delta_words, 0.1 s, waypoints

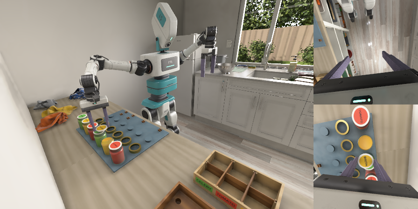R -337 417 664, 0 100 0, -89 0 -45, 61. L 342 238 995, 0 100 0, 71 0 70, 128. Base. Camera 1419, -3 42 91, 100 7 0

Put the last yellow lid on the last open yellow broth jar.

R right 22 down 3 near 30 tipaway 0 close 6 L near 1 B500500500
